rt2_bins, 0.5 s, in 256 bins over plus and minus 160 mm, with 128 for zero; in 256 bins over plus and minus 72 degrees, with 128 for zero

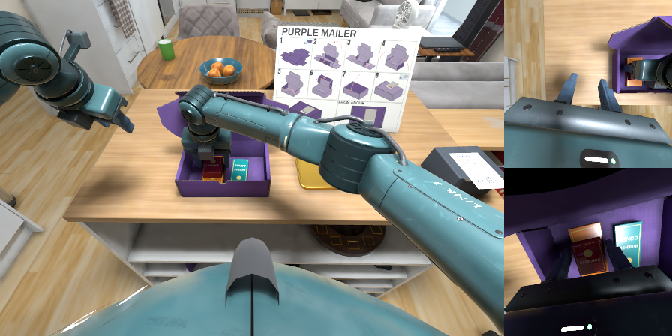R 537 106 900, 17 1 -99, 0 -100 -1, 64. L 490 278 1069, 47 2 -88, -21 -97 -13, 40. Base. Head 0 49. Camera 108 0 1366, 66 0 -75, 0 -100 0

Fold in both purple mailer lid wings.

0 88 108 195 128 128 128 163 143 120 156 129 133 107 162 128 128 128 128 128
